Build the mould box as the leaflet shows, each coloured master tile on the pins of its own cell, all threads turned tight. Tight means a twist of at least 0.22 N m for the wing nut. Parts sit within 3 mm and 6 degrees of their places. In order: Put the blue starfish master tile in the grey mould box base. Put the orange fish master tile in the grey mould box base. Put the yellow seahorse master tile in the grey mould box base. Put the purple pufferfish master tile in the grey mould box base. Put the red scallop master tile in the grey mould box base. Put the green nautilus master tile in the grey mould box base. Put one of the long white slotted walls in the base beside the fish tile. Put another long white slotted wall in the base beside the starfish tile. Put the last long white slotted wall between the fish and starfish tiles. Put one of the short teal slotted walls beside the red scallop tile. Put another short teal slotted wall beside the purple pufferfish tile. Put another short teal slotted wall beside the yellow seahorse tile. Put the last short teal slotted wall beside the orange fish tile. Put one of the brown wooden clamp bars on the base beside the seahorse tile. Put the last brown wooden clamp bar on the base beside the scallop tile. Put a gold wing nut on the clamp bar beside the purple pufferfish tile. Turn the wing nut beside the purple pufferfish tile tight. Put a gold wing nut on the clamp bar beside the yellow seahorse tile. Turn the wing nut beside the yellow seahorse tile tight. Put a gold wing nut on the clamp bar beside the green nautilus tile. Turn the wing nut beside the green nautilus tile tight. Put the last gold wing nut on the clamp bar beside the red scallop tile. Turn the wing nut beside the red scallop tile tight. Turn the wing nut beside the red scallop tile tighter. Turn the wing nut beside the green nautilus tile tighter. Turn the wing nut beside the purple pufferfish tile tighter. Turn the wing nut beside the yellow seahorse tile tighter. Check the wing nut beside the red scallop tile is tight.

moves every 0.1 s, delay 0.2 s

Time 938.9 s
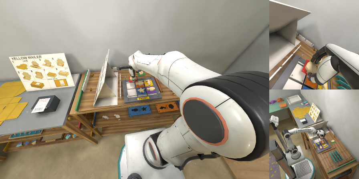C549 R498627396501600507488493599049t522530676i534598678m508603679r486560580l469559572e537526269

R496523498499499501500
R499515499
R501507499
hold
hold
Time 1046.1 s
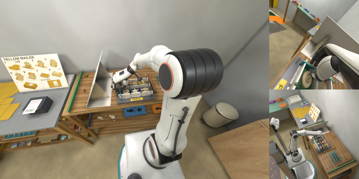C549 R473638370490599498402489484019t522546676i534587678m508586678r486557593l470556584e532530293

R517480508500507501500t502524493i498490497m500489496r500500496l501501496
R528483515500512500500t500499501i500500501m500501501r500500501l500500501
R538490521500517500500t499495502i501503501m500502502r500500502l500500502
R546496524499520500500t499489504i501504502m500506503r500500502l500500503
R549498526500522499500
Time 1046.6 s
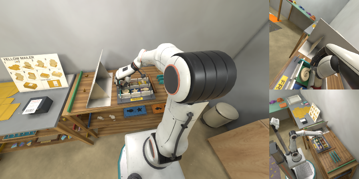C550 R480631374489599500401489495000t522561673i532579676m509578675r486557591l470556582e534528288

R550499528500523499500t500497501
R550500527500522499500
R550500527501522499500
R550500528501523498500
R550499528501523498500
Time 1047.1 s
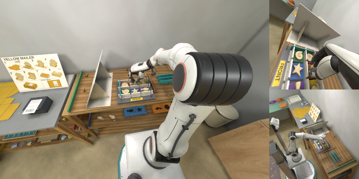C550 R503630387489599502406489532012t521550677i533583678m509584678r486557593l470556585e538528287

R551499528501523498500
R550499527501522499500
R550500528501523499500
R550500528501523498500
R549499528501523498500
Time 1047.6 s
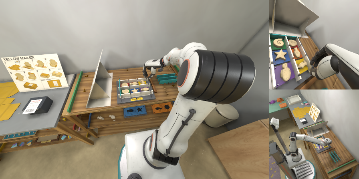C550 R534630405491599506431489571012t521550677i533583678m509584678r486557593l470556585e542529289

R548499527501522498500
R546500526501521498500
R540503523502519498500
R532507518502515498500
R522510513501511498500
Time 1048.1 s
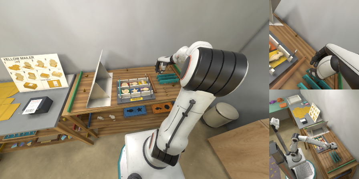C550 R561630420494600508466491594012t521550677i533583678m509584678r486557593l470556585e547531296

R512513507501506498500
R504510503
hold
R499500499
hold
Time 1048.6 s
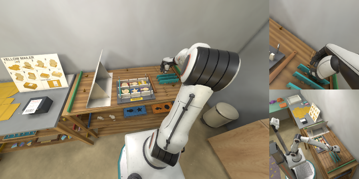C550 R572636427497600509482491598012t521550677i533583678m509584678r486557593l470556585e549533301

hold
hold
hold
R499499499
hold
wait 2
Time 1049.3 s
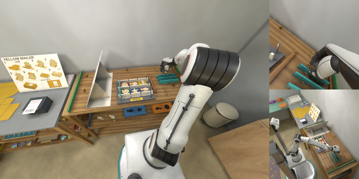C550 R571636427498600510482490598012t521550677i533583678m509584678r486557593l470556585e549533301

R500507497500501500500
R501515496
R501518497500501500500
R500514499
R500508499
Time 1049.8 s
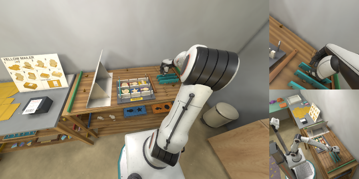C550 R571641426498600509483490598012t521550677i533583678m509584678r486557593l470556585e550534302

R500501499
hold
hold
Rt500504500i500496500m500496500
Rt500506500i500494500m500494500
Rt500506500i500494500m500494500
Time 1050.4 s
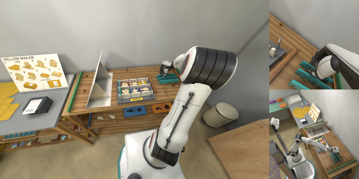C550 R572644426498600509484490598012t521550677i533583678m509584678r486557593l470556585e550534303

Rt500505500i500494500m500494500
Rt500507497i499496498m500496498l500500499
Rt502521492i498490496m500491495r500501497l500500497
Rt504533485i497485493m499486491r500500496l501500496
Rt504536484i496483492m499484491r500500496l501501496
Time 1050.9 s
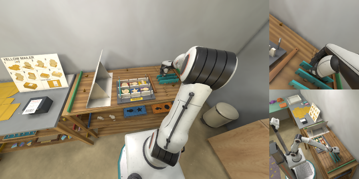C550 R572644426498600509484490598002t521554677i534577678m509577679r486557593l470556584e550534303

Ri495482492r500500496l501501496
Rm498483491r500500496l501501497
Rr500501496l501501497
Ri497482493r499501496l500501497
hold
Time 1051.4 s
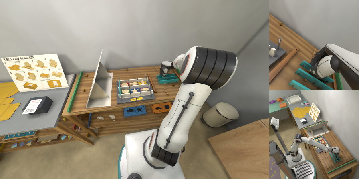C550 R572644426498600509484490598000t521556676i533577678m509577678r486557586l470557578e550534303

R500497499r499501496l500501497
R500490499
R500482499r500502497l500501498
R499472499
R498465498500502500500
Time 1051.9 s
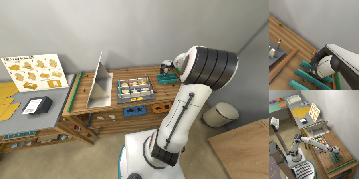C550 R572641426498600510484490598000t521556676i534576678m509577678r486559581l469559573e550534303

R493458495500507500500t505535485r499502499l500500499
R487458491500513500500
R484471490500516500500
R484488490500516500500
R485497490499515500500
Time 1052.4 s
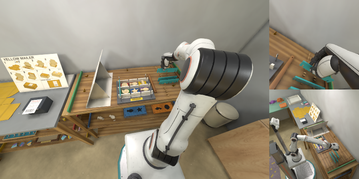C550 R568622424499599510498490599000t522556676i534576678m509577678r485561579l468559572e545530292

R486497491499514499500
R486498491499514499500
R486499491500514500500
R486500491500514500500
R485500491499515499500
